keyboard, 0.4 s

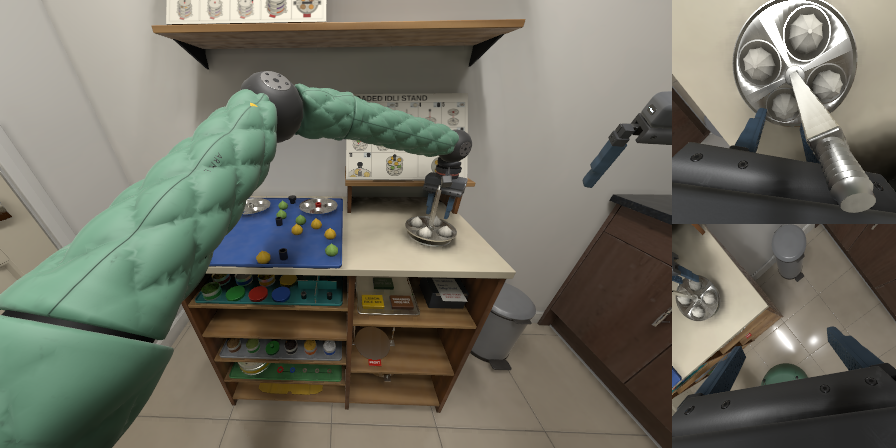R 465 117 322, 16 94 30, 88 0 -48, 110. L 332 332 657, 0 100 0, -79 0 61, 46. Base. Camera 398, 0 49 87, 100 1 0

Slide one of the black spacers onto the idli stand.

R> d1 L> a15 r65 w16 k1 e9 j1
